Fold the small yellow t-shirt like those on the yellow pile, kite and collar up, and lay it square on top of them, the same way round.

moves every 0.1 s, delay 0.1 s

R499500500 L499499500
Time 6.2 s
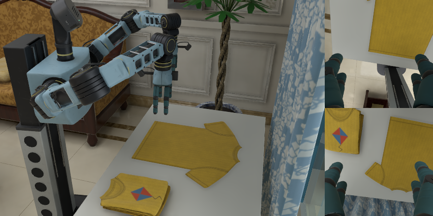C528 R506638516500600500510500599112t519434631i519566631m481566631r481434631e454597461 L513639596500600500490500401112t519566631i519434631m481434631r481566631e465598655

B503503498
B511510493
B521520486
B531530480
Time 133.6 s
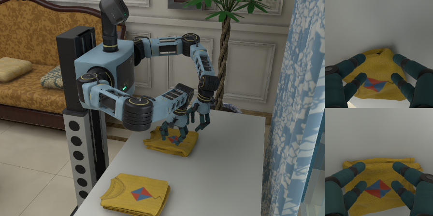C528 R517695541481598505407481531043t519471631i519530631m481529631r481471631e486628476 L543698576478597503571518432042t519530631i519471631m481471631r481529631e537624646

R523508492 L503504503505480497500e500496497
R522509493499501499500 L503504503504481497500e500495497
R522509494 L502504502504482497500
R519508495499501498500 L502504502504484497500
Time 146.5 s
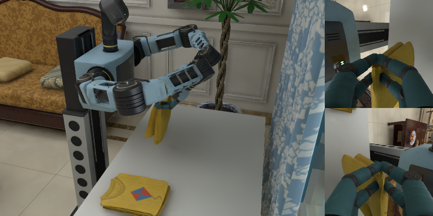C528 R503647531432571519432429520000t519499631i519508633m481512631r481494630e480612473 L514647570432571519568571480000t519502631i519494632m481488632r481506631e535610635

hold
hold
hold
hold
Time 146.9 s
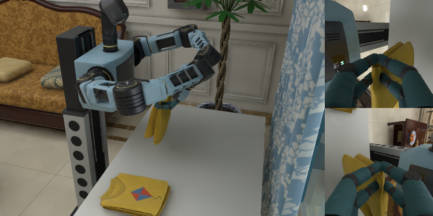C528 R503647531432571519432429520000t519499631i519508633m481512631r481494630e480612473 L514647570432571519568571480000t519502631i519494632m481488632r481506631e535610635

hold
hold
hold
hold
hold
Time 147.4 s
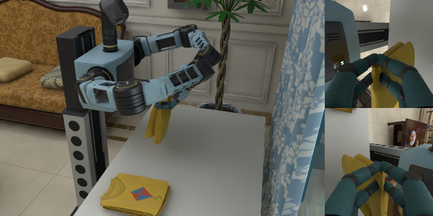C528 R503647531432571519432429520000t519499631i519508633m481512631r481494630e480612473 L514647570432571519568571480000t519502631i519494632m481488632r481506631e535610635

hold
hold
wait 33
B500497500
B500490500
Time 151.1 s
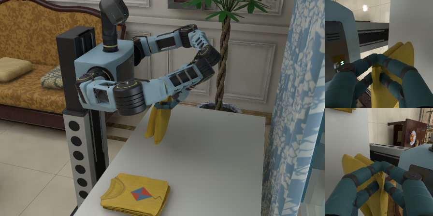C528 R503647530432571519432429520000t519499631i519508633m481512631r481494630e480612473 L514647570432571519568571480000t519502631i519494632m481488632r481506631e535610634

B500479500
B499469500
B499459500
B499451499
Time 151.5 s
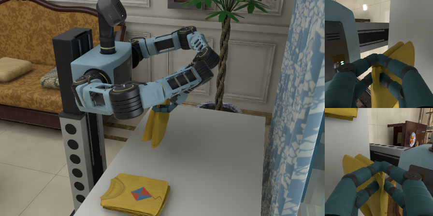C528 R500647519432571519432429520000t519499631i519508633m481512631r481494630e476613461 L511647559432571519568571480000t519502631i519494632m481488632r481506631e531610622

B499445499
B499440499
B499437500
B499436500
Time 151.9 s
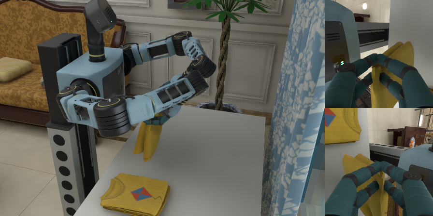C528 R493647495432571519432429520000t519499631i519508633m481512631r481494630e469612437 L504647534432571519568571480000t519502631i519494632m481488632r481506631e524610598

B499437499
B499439499
B499443500
B500449500
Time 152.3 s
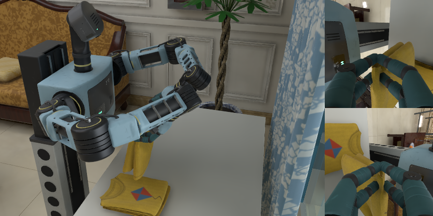C528 R486647472432571519432429520000t519499631i519508633m481512631r481494630e463612418 L497647511432571519568571480000t519502631i519494632m481488632r481506631e519610579

B500456500
B499465499
B499475500
B500486500
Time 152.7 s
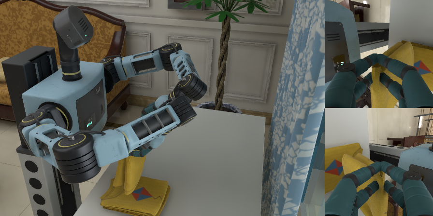C528 R480647454432571520432429520000t519499631i519508633m481512631r481494630e457612397 L492647493432571520568571480000t519502631i519494632m481488632r481506631e513610559

hold
hold
hold
hold
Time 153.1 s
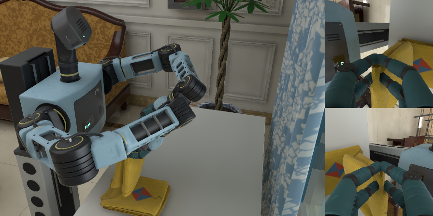C528 R481647454432571519432429520000t519499631i519508633m481512631r481494630e457612396 L492647493432571519568571480000t519502631i519494632m481488632r481506631e513610557

hold
hold
hold
hold
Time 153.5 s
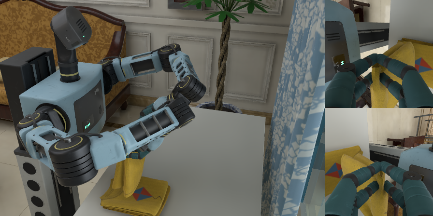C528 R480647453432571519432429520000t519499631i519508633m481512631r481494630e457612396 L491647493432571519568571480000t519502631i519494632m481488632r481506631e513610557

hold
hold
hold
hold
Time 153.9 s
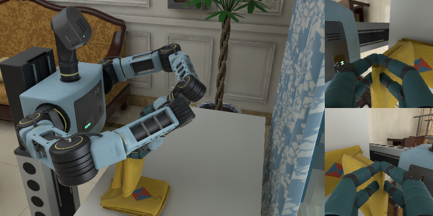C528 R480647453432571519432429520000t519499631i519508633m481512631r481494630e457612396 L491647493432571519568571480000t519502631i519494632m481488632r481506631e513610557

hold
hold
hold
hold
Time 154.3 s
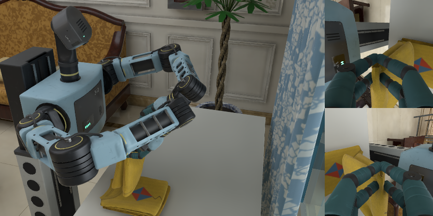C528 R480647453432571519432429520000t519499631i519508633m481512631r481494630e457612396 L491647493432571519568571480000t519502631i519494632m481488632r481506631e513610557

hold
hold
hold
hold
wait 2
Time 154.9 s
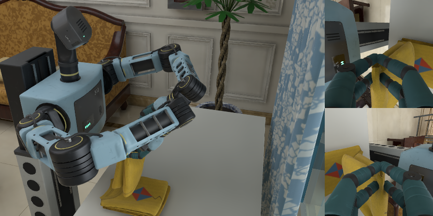C528 R480647453432571519432429520000t519499631i519508633m481512631r481494630e457612396 L491647493432571519568571480000t519502631i519494632m481488632r481506631e513610557

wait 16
R498499501 L498500501
R496499501 L496499502
R495500502 L494499502
R493500502 L493499502
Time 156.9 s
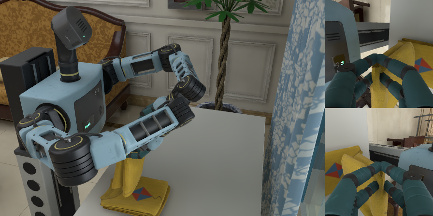C528 R480647453432571519432429520000t519499631i519508633m481512631r481494630e456612396 L491647493432571519568571480000t519502631i519494632m481488632r481506631e513609558

R492500502 L491500502
R490500502 L490500502
R488500502 L488501502
R487501502500499500500 L487501502500499500500
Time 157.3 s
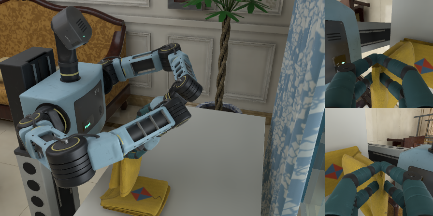C528 R477648454432571519432429520000t519499631i519508633m481512631r481494630e455613395 L488647493432571519568571480000t519502631i519494632m481488632r481506631e513609558

R486501502 L486502503
R485502502 L485502503
R485503503 L485503503
R485503503 L485503503
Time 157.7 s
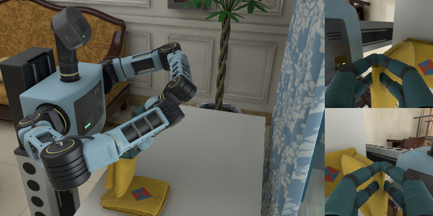C528 R473648454432571519432430520000t519499631i519508633m481512631r481494630e453613393 L484648494432571519568571481000t519502631i519494632m481488632r481506631e513609559

R485504503 L484504503
R485504502 L484504503
R485505502 L485505502
R485505502 L485505502
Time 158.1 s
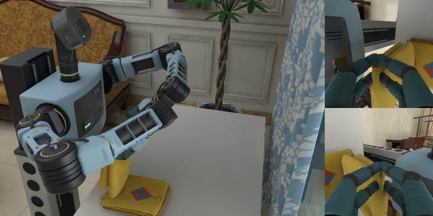C528 R468650455432571519432430520000t519499631i519508633m481512631r481494630e451614391 L478650494432571519568571481000t519502631i519494632m481488632r481506631e513609561

R485506502 L485506502
R485507503 L485507503
R485507503500499500500 L485507503
R486507502 L485507503
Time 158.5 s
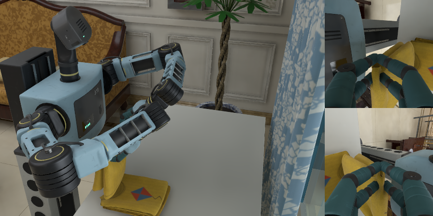C528 R463652455432571519432429520000t519499631i519508633m481512631r481494630e448615389 L474652495432571519568571481000t519502631i519494632m481488632r481506631e513610561

R487506502 L486507503
R489506502 L488506502500499500500
R490506502 L490506502
R491505502 L492505502
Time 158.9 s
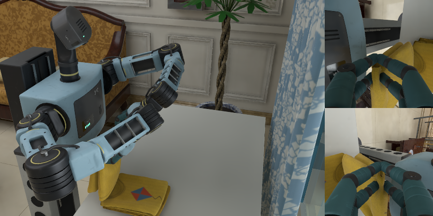C528 R458655456432571518432430519000t519499631i519508633m481512631r481494630e446616388 L469655495432571518568570481000t519502631i519494632m481488632r481506631e513610561

R493504502 L493504502
R495503501 L495503501
hold
R498500501
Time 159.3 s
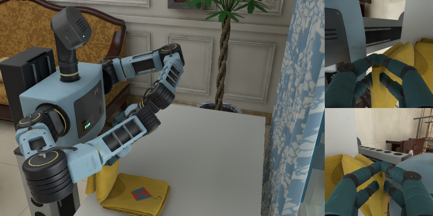C528 R456656456432571518432429519000t519499631i519508633m481512631r481494630e445617387 L467656495432571518568571481000t519502631i519494632m481488632r481506631e513611561

hold
hold
hold
L499499502
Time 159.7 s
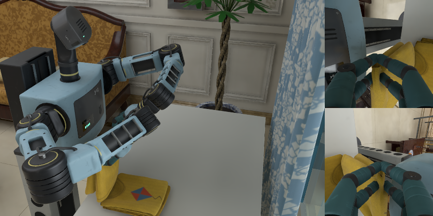C528 R456656456432571518432429519000t519499631i519508633m481512631r481494630e445617387 L467656496432571518568571481000t519502631i519494632m481488632r481506631e513611561

hold
hold
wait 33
R499502502 L499502502
R499505502 L499505502
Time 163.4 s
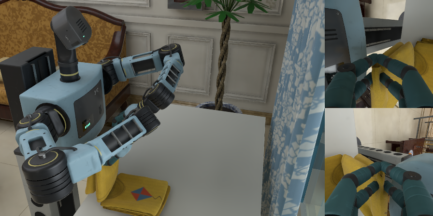C528 R456656456432571518432429519000t519499631i519508633m481512631r481494630e445617387 L467656496432571518568571481000t519502631i519494632m481488632r481506631e513611561

R500507502 L500507502
R500508502 L501509502
R502509501 L502509501
R504509501 L503509501
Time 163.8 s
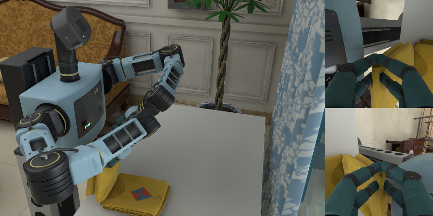C528 R457659456432571518432429519000t519499631i519508633m481512631r481494630e445618387 L467659496432571518568571481000t519502631i519494632m481488632r481506631e513612562

R507507499 L507506499
R510504498 L510504498
R513502497e507499504 L514502497
R516502497e508496505 L516502497
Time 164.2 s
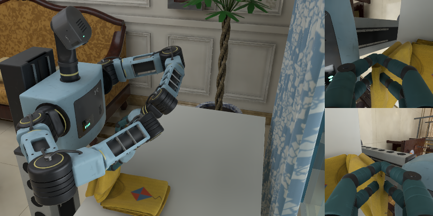C528 R460661455432571518432429519000t519499631i519508633m481512631r481494630e447619388 L471661495432571518568571481000t519502631i519494632m481488632r481506631e514613561

R518503496e509499505 L518503496
R520504495e510499506 L520504495
R522505494e511502506 L522506495
R524507494 L524508494
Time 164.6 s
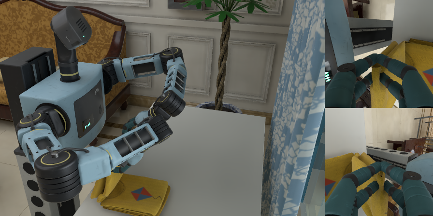C528 R467662454432571518432429519000t519499631i519508633m481512631r481494630e450618390 L478662493432571518568571481000t519502631i519494632m481488632r481506631e514615559

R525509494 L525509494
R525511494 L525511494
R524512494 L524512494
R523513494 L523513495
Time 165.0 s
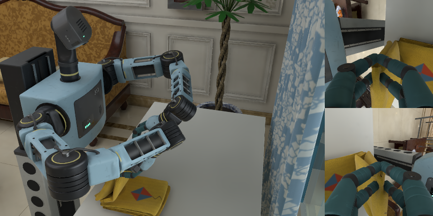C528 R476666451431570518432429519000t519499631i519508633m481512631r481494630e455620393 L487666491432571518568571481000t519502631i519494632m481488632r481506631e514617556

R522514495 L522514495
R521516495 L521515495
R520516496 L520516495
R518516496 L518516496
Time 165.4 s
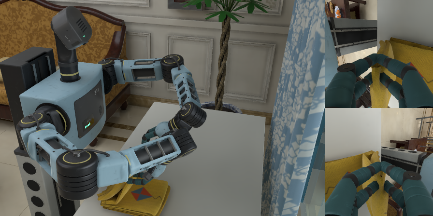C528 R483670450431570518432429519000t519499631i519508633m481512631r481494630e458622395 L493670489431570518568571481000t519502631i519494632m481488632r481506631e514620554

R515514497 L515514497
R511512497 L512513498
R508509498 L508510498
R505507499 L505507499
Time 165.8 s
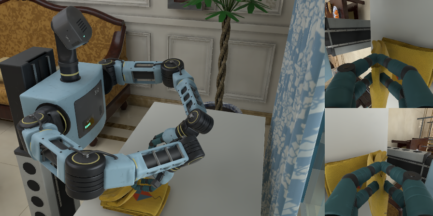C528 R489676448431571518432429519000t519499631i519508633m481512631r481494630e462624398 L499676488432571518568571481000t519502631i519494632m481488632r481506631e514623550

R503504500
L501501501
L500500501
hold
hold
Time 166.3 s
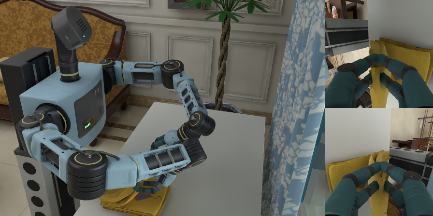C528 R490677448432571518432429519000t519499631i519508633m481512631r481494630e463625399 L500677488432571518568571481000t519502631i519494632m481488632r481506631e514624550

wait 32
R500501500 L500501501
R502503500 L502503500
R504506499 L504506500
R505508499 L506508499
R507511499 L507511499
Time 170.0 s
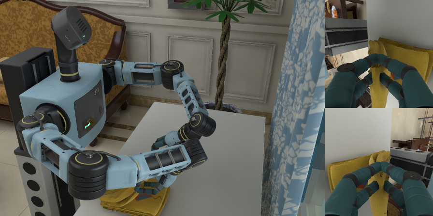C528 R491678448432571518432429519000t519499631i519508633m481512631r481494630e463626399 L501678488432571518568571481000t519502631i519494633m481488632r481506631e514625549

R508514499 L508514498
R509516498 L508516499
R508517498 L508517499
R508517498 L508517499
